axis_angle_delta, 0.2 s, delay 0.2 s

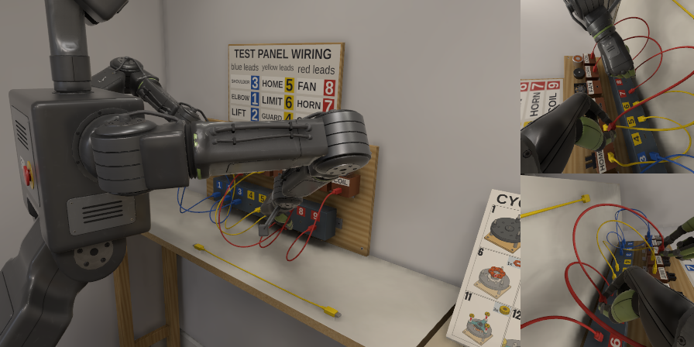R 530 0 74, 67 12 -73, -15 99 3, 0, tips 16 36 124, 16 58 125, 7 44 64, -10 43 57, -22 42 52. L 482 145 199, 59 40 -70, -56 83 0, 2, tips 15 -34 124, 16 -57 125, 7 -44 67, -10 -42 59, -22 -41 53. Base. Camera -157 -803 509, 57 77 -27, 80 -59 1

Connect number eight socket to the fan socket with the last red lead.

right position: 2.4 0.4 0.0; rotation: 0.37 -0.03 0.93 1.1; gripper: 0.0; thumb: 0.1 0.7 -0.2; index: 0.0 -0.6 -0.1; middle: 0.0 0.1 -0.1; ring: 0.0 0.0 0.0; little: 0.0 0.0 0.0
left position: 0.1 0.2 -0.3; rotation: -0.03 0.03 -1.00 2.3; gripper: 0.0; thumb: 0.1 -0.5 -0.1; index: 0.0 0.5 -0.1; middle: 0.0 0.0 -0.1; ring: 0.0 0.0 0.1; little: 0.0 0.0 0.1
base: 0.0 0.0 0.0
